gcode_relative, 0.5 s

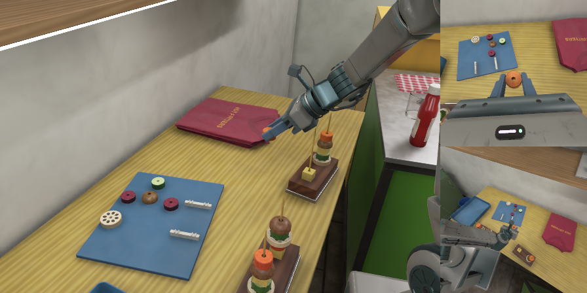R 369 -391 227, 70 -11 -70, -16 -99 0, 33. Base. Camera 312 374 657, 20 -82 -53, -97 -23 0

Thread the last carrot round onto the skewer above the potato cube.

G91 G1 X-113.0 Y-34.2 Z11.9 A0.4 B-0.1 C-8.8 S22.8
